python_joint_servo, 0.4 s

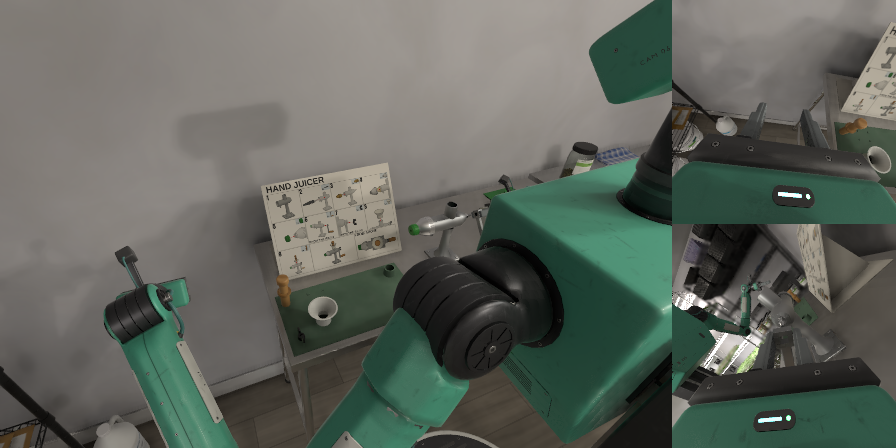R joints 30 53 -46 75 -25 77 -67, 560 -289 141, 0 100 0, 77 0 -63, 26. L joints -14 40 46 113 -117 71 -16, 483 622 248, 82 -2 -57, -3 -100 0, 51. Torso joints 768. Base. Camera -122 471 796, 74 -29 -60, -37 -93 -1
right.servo_j([0.531, 0.924, -0.808, 1.315, -0.440, 1.352, -1.172])
right.gripper.move(0.026)
left.servo_j([-0.244, 0.704, 0.801, 1.981, -2.036, 1.231, -0.284])
left.gripper.move(0.051)
torso.move(0.768)
base.move(0.000, 0.000, 0.000)

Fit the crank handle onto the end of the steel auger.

right.servo_j([0.554, 0.919, -0.821, 1.347, -0.476, 1.322, -1.147])
right.gripper.move(0.012)
